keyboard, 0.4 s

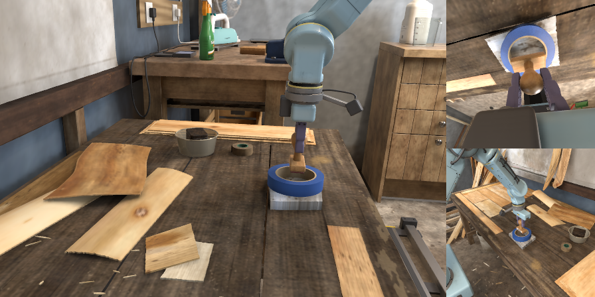R 151 242 716, -1 100 1, 14 -1 99, 30. Camera 350, 0 33 94, 100 -1 0

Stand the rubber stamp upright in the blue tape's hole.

> a2 f27 x29
